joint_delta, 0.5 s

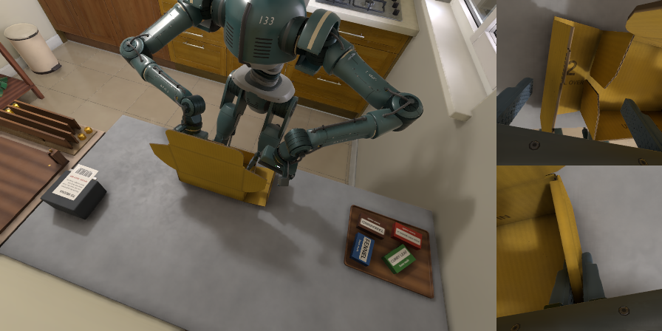R joints 68 22 -93 103 45 -77 72, 462 -17 38, 39 8 -92, 25 -97 2, 9. L joints 69 73 -84 118 87 -66 58, 390 262 89, 8 -28 -96, 24 -93 29, 110. Torso joints 423. Base. Camera 804 386 762, -51 -24 -83, -52 85 8

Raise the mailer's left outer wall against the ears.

R500494495498490493506498 L434501462448560679388500 T501 B500500500
